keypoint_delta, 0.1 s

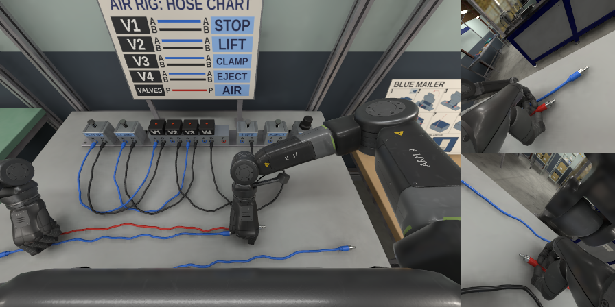R 54 571 119, 0 100 0, 3 0 -100, 0, tips 18 38 105, 19 54 107, 7 44 65, -10 40 58, -21 40 53. L -531 570 101, 0 100 0, -28 0 96, 0, tips 18 -38 106, 18 -63 107, 6 -43 75, -10 -40 67, -21 -39 60. Base. Head 0 54. Camera 1426, 0 82 58, 100 0 0

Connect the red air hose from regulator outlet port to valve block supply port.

R500501500499500500499500500t503521485i505480486m500500498r500501499l500500499 L500502499500500502500500502t500500500i499499501m500500500r500499500l500500499 B500500500 E499500
